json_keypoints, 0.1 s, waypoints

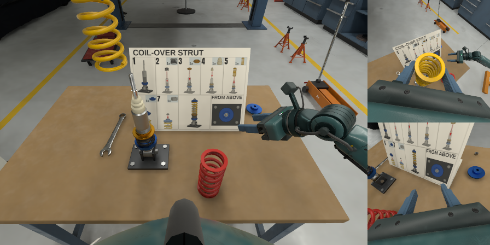R 499 -201 132, 61 49 -62, 62 -78 0, 60. L 455 151 475, 54 -54 -65, -71 -71 0, 64. Base. Head 0 45. Camera 111 0 521, 71 0 -71, 0 -100 0
{"right": {"points": [425.7, -260.0, 206.1, 474.5, -170.1, 131.8, 524.1, -232.3, 131.7]}, "left": {"points": [390.1, 215.1, 552.8, 425.0, 121.0, 474.7, 484.6, 180.5, 475.1]}, "base": [0.0, 0.0, 0.000], "head": [0.002, 0.785]}

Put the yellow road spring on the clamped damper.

{"right": {"points": [459.0, -306.6, 176.4, 519.6, -222.9, 103.6, 561.1, -290.8, 103.5]}, "left": {"points": [389.0, 183.4, 528.0, 431.1, 93.9, 450.5, 481.6, 148.7, 450.4]}, "base": [-0.6, -0.2, 0.000], "head": [0.012, 0.786]}
